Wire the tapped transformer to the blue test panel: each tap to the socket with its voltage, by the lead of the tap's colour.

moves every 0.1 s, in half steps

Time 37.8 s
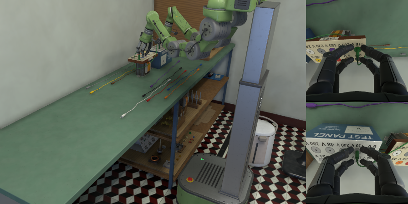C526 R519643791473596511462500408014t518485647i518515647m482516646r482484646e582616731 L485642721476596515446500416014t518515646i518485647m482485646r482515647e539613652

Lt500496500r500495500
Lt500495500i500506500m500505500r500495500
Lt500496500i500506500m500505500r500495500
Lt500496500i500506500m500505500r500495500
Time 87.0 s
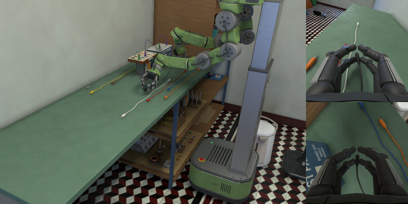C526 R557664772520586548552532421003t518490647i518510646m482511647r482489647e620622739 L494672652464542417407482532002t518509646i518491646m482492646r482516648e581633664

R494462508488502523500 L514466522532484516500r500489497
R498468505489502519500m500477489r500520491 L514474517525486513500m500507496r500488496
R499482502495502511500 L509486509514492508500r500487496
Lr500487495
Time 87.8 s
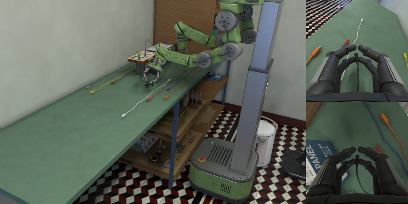C526 R556659773511590542547533418003t518490647i518510646m482511647r482489647e623623740 L496669655466552421407471521002t518509646i518491646m482489647r482512647e583631663

R501484503496502509500 L509484509512494508500r500486495
R499470506490502517500r500522489 L514474517525488513500m500511496r500486495
R497460507488502523500 L517468521532484516500
R497460507487502525500 L517468521532484516500m500512496
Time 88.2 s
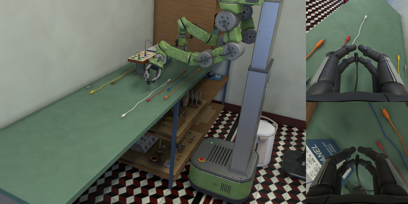C526 R555653774500593536542533415003t518490647i518510646m482511647r482489647e625623741 L499664658467562429409460507002t518509646i518491646m482488647r482511647e585629662

R495460507487504525500 L517468521531484518500r500486494
R495462507488504523500m500476487r500523489 L517470521531484518500m500513495
R495462507489502524500m500475487 L518470523532484516500m500514495r500486494
R495462507489502524500 L518470523532484516500m500515494
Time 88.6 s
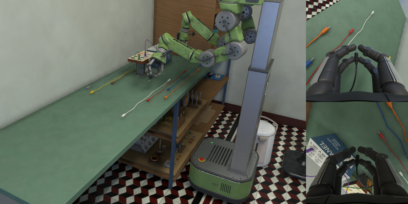C526 R553646775484595528534532412003t518490647i518510646m482511647r482489647e628624742 L502658664466573440415449487002t518509646i518491646m482488648r482510647e587628661

R495464507488502523500r500523488 L519470522532484516500
R495464507488504523500 L517470521532482516500m500516494
R491464511488506523500r500524488 L517472521532482516500m500516493
R486464518487506518500 L516472523531484518500m500517493r500486493
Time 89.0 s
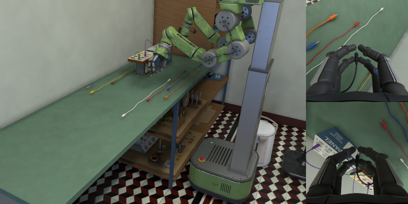C526 R551638777470593520527529408003t518490647i518510646m482511647r482489647e628626744 L506653668463581454425445464002t518509646i518491646m482488648r482510647e590628659

R477468527487510514500 L517472525531484518500
R470470537489514510500m500474486 L517472525532484516500
R464474547489518506500 L517472525532484516500m500518492r500485493
R461474553488520501500r500525487e453460536 L515472526530484516500e506506496
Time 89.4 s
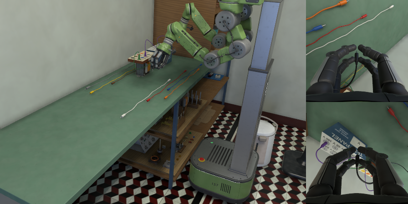C526 R544632785466593516515522404003t518490647i518510646m482511647r482489647e621623750 L509647674457585469437447444002t518509646i518491646m482488648r482511647e593629657

R458474556489520500500e450454539 L505472537530484511500
R457474557488520501500 L492468549531486505500m500519491
R457476557488520501500 L477466566532486497500
R456474559489522500500m500473486 L462460580531486490500r500484493
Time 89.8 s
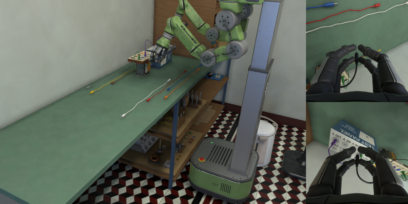C526 R534627797469594512501513401003t518490647i518510646m482511647r482489647e610614759 L506640687458589483445460427002t518509646i518491646m482489647r482511647e588627660

R455474557489522500500r500526487 L454458589531488485500m500519491
R455476557488520501500 L451458592531490483500
R458478551488520501500m500473485 L451458590531490483500m500520490
R458482545491518500500 L450458587531488485500
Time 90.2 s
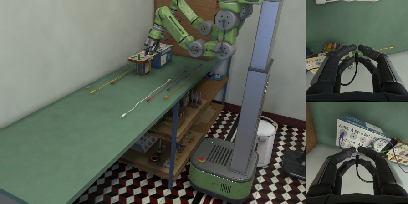C526 R525623809471595508486504401003t518490647i518510646m482511647r482489647e599606769 L496632706470595500448483416002t518509646i518491646m482489647r482511647e571617671

R459494528493514501500r500526486 L444466582527490488500r500483492
R462508512495512502500 L436476575523492493500m500520490
R466522494497508501500m500472485r500527486 L427490562517494497500
R471532481 L421502550511496500500m500521490r500482492
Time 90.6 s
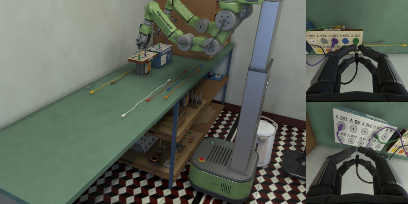C526 R517626811472596506479500402003t518490647i518510646m482511647r482489647e593603772 L482629722476596511453498412002t518509646i518491646m482489647r482511647e555610680

R479542478 L432518535507498503500
R487542481 L452528525
R496526489 L478522510503500503500
Rm500472484r500528485 L495508502503500503500r500481491
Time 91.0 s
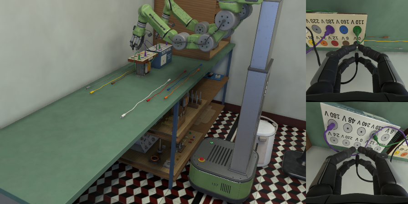C526 R514633808472596507479501402003t518490647i518510646m482511647r482489647e592607770 L473633727475596513454500411002t518509646i518491646m482489647r482511647e547610684

R503498497 L502502496m500522489
hold
Rm500471484 L501500498
Lr500480491
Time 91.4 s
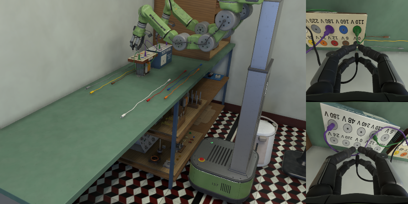C526 R514633808471596507479501402003t518490647i518510646m482511647r482489647e592608770 L473633727474596514454500411002t518509646i518491646m482489647r482511647e547611684

R501508498 L501508498
R503524499503500499500r500529485 L503524499497500501500m500523489
R503536497504500500500 L503536499497500503500
R503540497506500501500r500529484 L502538501497500503500m500523488
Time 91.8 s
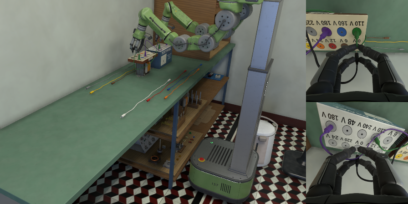C526 R514638808472596508479502402003t518490647i518510646m482511647r482489647e593610769 L472639727473596512454498411002t518509646i518491646m482489647r482511647e548613684

R503534497504500500500m500471483 L503532499r500479490
R502522496 L503524499m500523488
R501512498m500470483 L501516498
R501510498r500530484 L501510498m500524488r500478490
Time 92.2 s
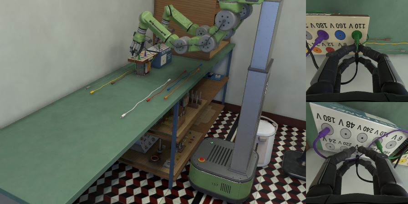C526 R514643808472596510479504402003t518490647i518510646m482511647r482489647e594614768 L472644727473596511454497411002t518509646i518490647m482489647r482511647e550616683

R502506501 L501508498t500501501
R500504500 L500506500
R498504499 L497504501
R498504499r500530483 L498504499
